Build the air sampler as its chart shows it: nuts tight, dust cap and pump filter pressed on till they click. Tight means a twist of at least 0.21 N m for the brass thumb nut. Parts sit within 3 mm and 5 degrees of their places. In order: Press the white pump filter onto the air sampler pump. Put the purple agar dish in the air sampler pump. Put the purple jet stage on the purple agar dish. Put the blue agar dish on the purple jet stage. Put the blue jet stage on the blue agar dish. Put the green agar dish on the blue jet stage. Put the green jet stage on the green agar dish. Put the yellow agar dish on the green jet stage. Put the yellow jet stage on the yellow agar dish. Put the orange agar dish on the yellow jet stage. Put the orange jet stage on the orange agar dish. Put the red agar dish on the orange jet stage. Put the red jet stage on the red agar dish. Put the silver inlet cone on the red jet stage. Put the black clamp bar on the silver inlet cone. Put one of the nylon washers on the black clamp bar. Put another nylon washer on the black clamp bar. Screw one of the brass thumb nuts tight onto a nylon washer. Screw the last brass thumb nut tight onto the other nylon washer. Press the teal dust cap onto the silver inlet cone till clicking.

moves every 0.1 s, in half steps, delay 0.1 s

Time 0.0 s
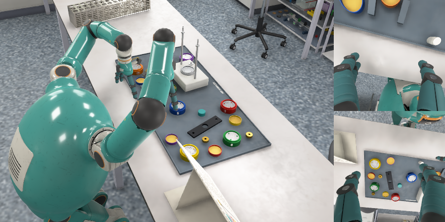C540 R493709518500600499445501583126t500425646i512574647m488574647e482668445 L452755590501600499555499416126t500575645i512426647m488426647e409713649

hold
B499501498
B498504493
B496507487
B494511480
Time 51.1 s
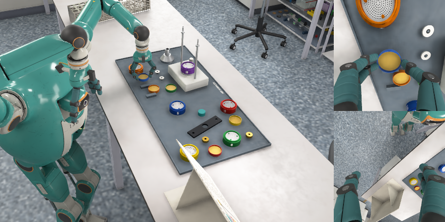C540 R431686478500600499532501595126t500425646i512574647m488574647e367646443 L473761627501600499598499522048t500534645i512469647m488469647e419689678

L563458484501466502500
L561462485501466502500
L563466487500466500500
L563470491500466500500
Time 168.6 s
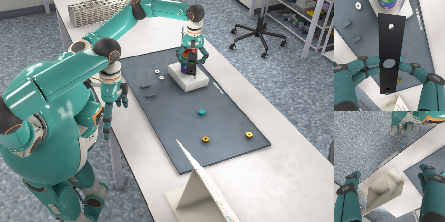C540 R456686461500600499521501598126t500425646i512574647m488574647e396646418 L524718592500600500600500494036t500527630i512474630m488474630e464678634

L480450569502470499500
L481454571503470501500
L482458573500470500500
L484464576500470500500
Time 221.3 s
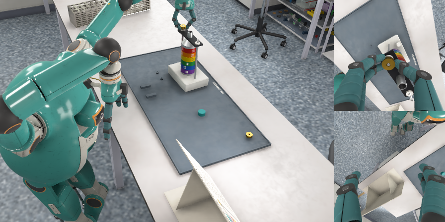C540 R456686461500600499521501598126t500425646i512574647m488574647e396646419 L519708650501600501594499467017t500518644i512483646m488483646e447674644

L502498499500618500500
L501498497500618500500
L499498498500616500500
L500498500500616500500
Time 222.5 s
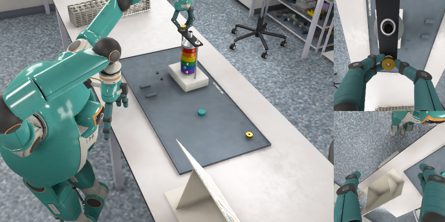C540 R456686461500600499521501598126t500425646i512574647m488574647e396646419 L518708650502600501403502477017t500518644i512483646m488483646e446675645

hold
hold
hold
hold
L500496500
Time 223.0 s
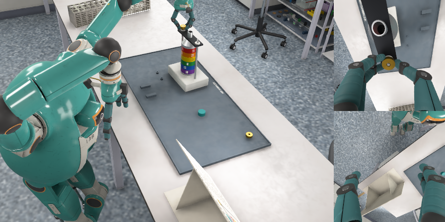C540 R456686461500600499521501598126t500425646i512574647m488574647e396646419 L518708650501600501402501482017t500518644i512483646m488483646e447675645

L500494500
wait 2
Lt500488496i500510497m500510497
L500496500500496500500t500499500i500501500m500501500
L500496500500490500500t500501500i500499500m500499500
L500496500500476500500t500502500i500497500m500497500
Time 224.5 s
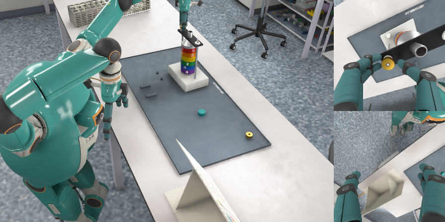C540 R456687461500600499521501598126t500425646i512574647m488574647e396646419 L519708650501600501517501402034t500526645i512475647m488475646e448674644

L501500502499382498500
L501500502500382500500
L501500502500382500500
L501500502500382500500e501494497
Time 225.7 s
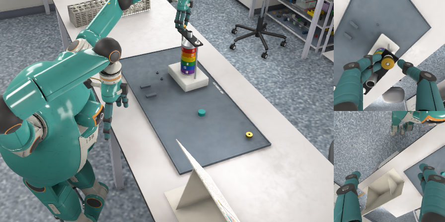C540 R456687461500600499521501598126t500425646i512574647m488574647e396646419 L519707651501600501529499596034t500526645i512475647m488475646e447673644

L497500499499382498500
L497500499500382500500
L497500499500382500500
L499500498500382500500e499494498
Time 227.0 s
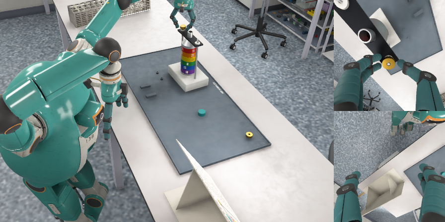C540 R456686461500600499521501598126t500425646i512574647m488574647e396646419 L518708650501600501403501523034t500526645i512475647m488475646e446673644

L500502500
hold
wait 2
Lt500493501i500508500m500508500
L500500500500504500500t500489501i500512500m500512500
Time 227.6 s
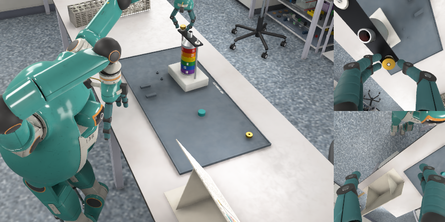C540 R456686461500600499521501598126t500425646i512574647m488574647e396646419 L518708650501600501403501523033t500525645i512476647m488476647e446673644

L501500502500516500500t500489500i500512500m500512500
L501500502500534500500t500496499i500503499m500503499
L501502502500568500500t500489494i500508496m500508496
L499502503500598500500t500479490i500515493m500514493
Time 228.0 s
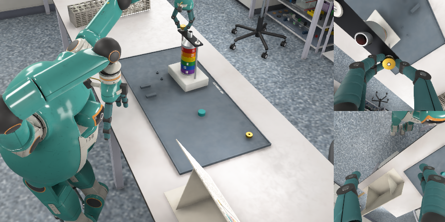C540 R456686461500600499521501598126t500425646i512574647m488574647e396646419 L518708650501600501413501550020t500519646i512483647m488483646e446673644

L500500504500612500500t500476487i500518492m500518492
L502498503500616500500t500477489e500494496
L504498502502618499500t500477489i500519492m500519493
L503498501502618499500
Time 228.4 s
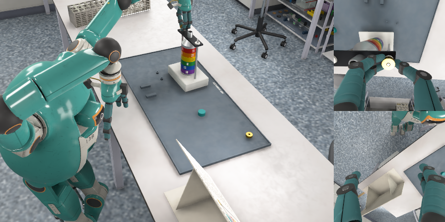C540 R456686461500600499521501598126t500425646i512574647m488574647e396646419 L518708651501600501482500598017t500517644i512483646m488483646e446673644

L503498501500616500500
L504498502501616502500
L503498501502618499500
L503498501502616499500
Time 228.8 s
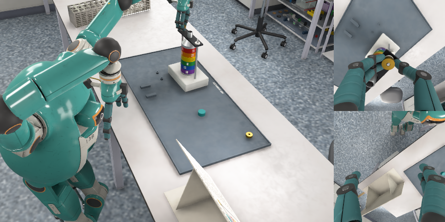C540 R456686461500600499521501598126t500425646i512574647m488574647e396646419 L519708651501600501564499577017t500517644i512483646m488483646e447674644

L503498501502616499500e502498499
L504498500500616500500
L504498500500616500500
L502498499502616499500
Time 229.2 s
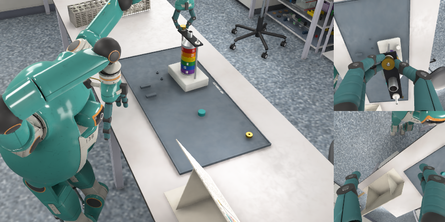C540 R456686461500600499521501598126t500425646i512574647m488574647e396646419 L519708650501600500600499500017t500517644i512483646m488483646e448674644

L502498499502618499500e497496499
L502498499500618500500
L502498499499616498500
L500498500499616498500
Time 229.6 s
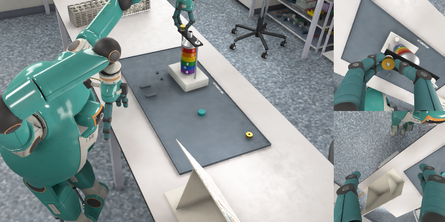C540 R456686461500600499521501598126t500425646i512574647m488574647e396646419 L519708650501600501563500423017t500517644i512483646m488483646e447674644

L500498500500616500500
L500498500500618500500
L500498500500618500500
L500498500500616500500e497498499
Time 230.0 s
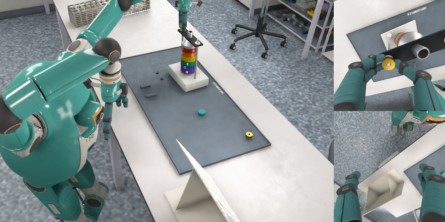C540 R456686461500600499521501598126t500425646i512574647m488574647e396646419 L518708650501600501480501402017t500518645i512483646m488483646e447675645

L500498500500616500500
L500498500499618498500
L499498503500618500500
L499498503500608500500
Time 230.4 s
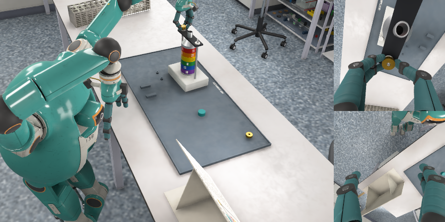C540 R456686461500600499521501598126t500425646i512574647m488574647e396646419 L518708650501600501412502453017t500518645i512484646m488484646e447675645

L500498500500568500500
hold
L500498500500504500500
hold
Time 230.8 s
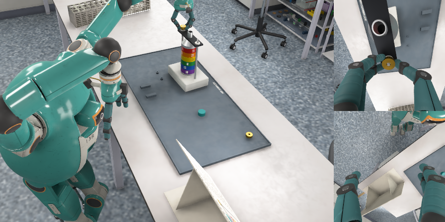C540 R456686461500600499521501598126t500425646i512574647m488574647e396646419 L518708650501600501402502482017t500518645i512483646m488483646e446675645

Lt500483493i500514495m500514494
Lt500494498i500505498m500505498
L500498500500498500500t500501500i500499500m500499500
L500498500500490500500t500502500i500498500m500498500
L500498500500476500500t500503500i500497500m500497500e498492497
L502500499500438500500t500503500i500496500m500496500
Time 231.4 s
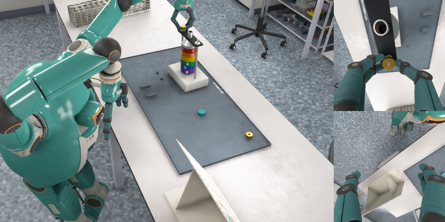C540 R456686461500600499521501598126t500425646i512574647m488574647e396646419 L518708650501600501404502473023t500521645i512481646m488481647e446675645

L502500499500402500500t500506500i500493500m500494500
L502502499500386500500i500495500
L502500499499384498500t500503500
L502500499499382498500
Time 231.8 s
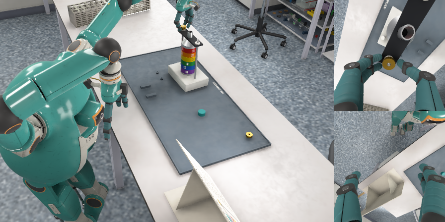C540 R456686461500600499521501598126t500425646i512574647m488574647e396646419 L519708650501600501452502412034t500526645i512475646m488475647e447675645

L503500501500382500500i500499500
L503500501500382500500e501492494
L503500501500382500500
L501500502499382498500
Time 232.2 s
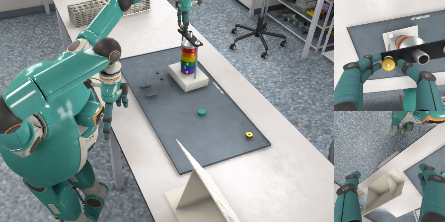C540 R456687461500600499521501598126t500425646i512574647m488574647e396646419 L519708650501600501539501408034t500526645i512475646m488475647e447674644

L501500502499382498500
L499500503500382500500
L499500503500382500500
L501500502500384500500e501494497
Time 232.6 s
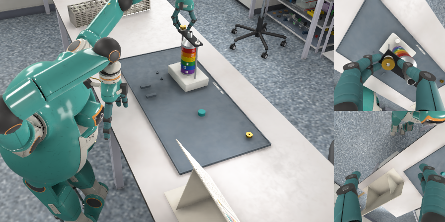C540 R456686461500600499521501598126t500425646i512574647m488574647e396646419 L519708650501600501596499473034t500526645i512475646m488475647e447674644

L501500502499384498500
L498500501499384498500
L497502502500384500500
L498500501500382500500
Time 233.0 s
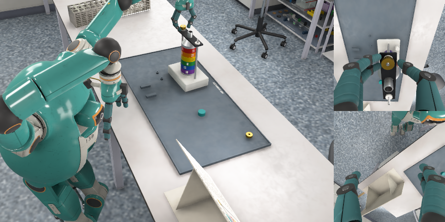C540 R456687461500600499521501598126t500425646i512574647m488574647e396646419 L519708651502600501582498557034t500526645i512475646m488475647e447674644

L498500501500382500500
L498500501500382500500e496494498
L498500501500382500500
L497498499499382498500
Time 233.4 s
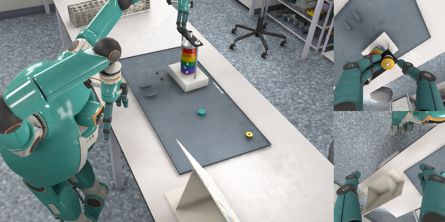C540 R456686461500600499521501598126t500425646i512574647m488574647e396646419 L519708651501600501508498600034t500526645i512475646m488475647e447673644

L497500499499382498500
L497500499498382501500
L499500498498384501500
L501500497500384500500e496496498
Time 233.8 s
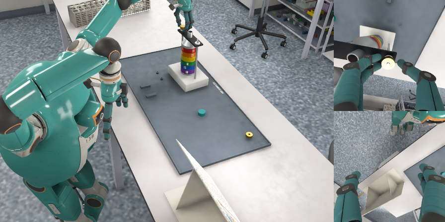C540 R456686461500600499521501598126t500425646i512574647m488574647e396646419 L518708651501600501427500569034t500526645i512475646m488475647e446673644

L499500498500390500500
L499498498500430500500
hold
L500502500
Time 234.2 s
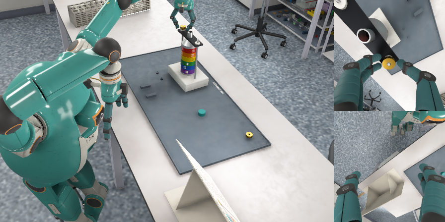C540 R456686461500600499521501598126t500425646i512574647m488574647e396646419 L518708650501600501403501523034t500526645i512475646m488475647e446673644

hold
Lt500496500i500504500m500504500
Lt500488500i500511500m500512500
L500500500500504500500i500511500m500512500
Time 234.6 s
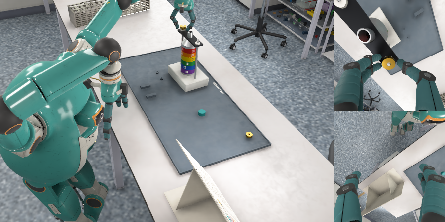C540 R456686461500600499521501598126t500425646i512574647m488574647e396646419 L518708650501600501403501523027t500523645i512478646m488478647e446673644

L500500500500516500500t500498500i500501500m500501500
L500500500500532500500t500494497i500503498m500504498
L501500502500566500500t500484492i500510495m500511494
L501500502500596500500t500476488i500518493m500518492
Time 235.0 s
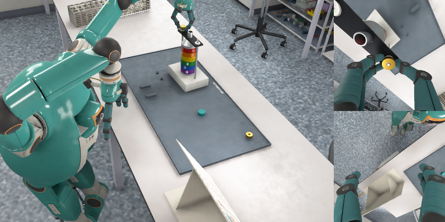C540 R456686461500600499521501598126t500425646i512574647m488574647e396646419 L518708651501600501413500549019t500518645i512482646m488482646e446673644

L501498502500610500500
L501498502500614500500t500477489i500518493m500518493e501494497
L503498501500612500500
L503498501500612500500
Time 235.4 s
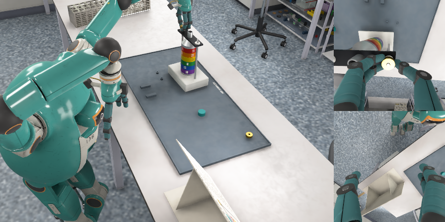C540 R456686461500600499521501598126t500425646i512574647m488574647e396646419 L518708651501600501478499598017t500517644i512483645m488483646e446673644

L503498501500614500500
L503498501502612499500
L503498501502612499500
L503498501500612500500
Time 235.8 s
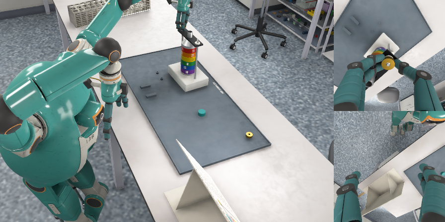C540 R456686461500600499521501598126t500425646i512574647m488574647e396646419 L519709651501600501559498581017t500517644i512482646m488483646e447674644

L503498501500612500500e502494496
L502498499502614499500
L502498499502614499500
L502498499500612500500
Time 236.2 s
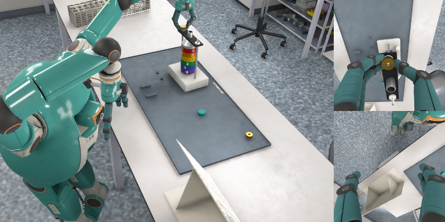C540 R456686461500600499521501598126t500425646i512574647m488574647e396646419 L519709650501600501600499508017t500517644i512482646m488482646e447674644

L502498499500612500500
L500498500502604499500
L501498502502564499500
L501498502500522500500
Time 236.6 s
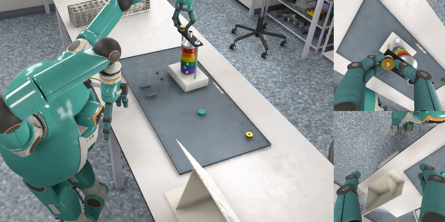C540 R456686461500600499521501598126t500425646i512574647m488574647e396646419 L519709650501600501582500443017t500517644i512482646m488482646e447674644

hold
hold
L501498502500522500500
L501498502500550500500
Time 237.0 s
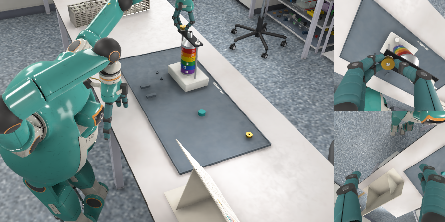C540 R456686461500600499521501598126t500425646i512574647m488574647e396646419 L519709650501600501577500436017t500517644i512482646m488482646e447674644

L501498502500572500500
L500498500499586498500e497494499
L500498500499594498500
L501496502500596500500
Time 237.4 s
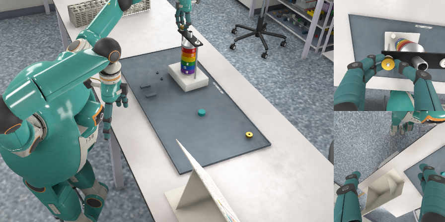C540 R456687461500600499521501598126t500425646i512574647m488574647e396646419 L519709650501600501526500403017t500517644i512482646m488483646e447674644

L501496502500596500500
L500498500500596500500
L500498500499596498500
L501496502499592498500
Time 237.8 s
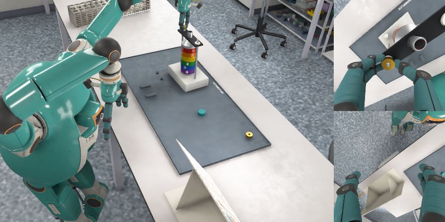C540 R456686461500600499521501598126t500425646i512574647m488574647e396646419 L518709650501600501456501410017t500517644i512483645m488483646e447675645

L501498502500558500500
L503498498502522499500
hold
hold
